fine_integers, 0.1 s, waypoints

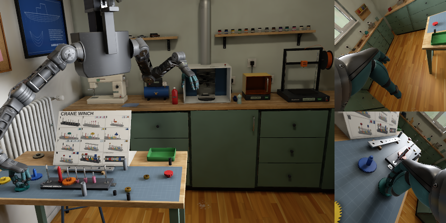R 312 -630 24, 0 -1 -100, 48 87 -1, 14, tips 15 31 124, 24 59 125, 6 60 125, -10 40 66. L 303 439 309, 0 0 -100, -100 0 0, 96, tips 15 12 123, 21 -106 124, 4 -106 125, -13 -107 122. Base. Camera 1612 -774 660, -76 59 -28, 63 78 -5
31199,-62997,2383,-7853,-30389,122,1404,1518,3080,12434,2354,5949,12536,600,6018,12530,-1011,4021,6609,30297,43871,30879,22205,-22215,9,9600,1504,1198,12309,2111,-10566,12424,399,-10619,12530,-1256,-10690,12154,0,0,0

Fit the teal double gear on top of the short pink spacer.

31192,-62997,2371,-7733,-30400,59,0,1576,3927,12141,2293,5420,12376,600,5532,12311,-1011,4021,6363,30295,43868,30880,22204,-22214,9,9600,1504,1198,12309,2111,-10565,12424,399,-10619,12530,-1257,-10691,12154,41,39,-4
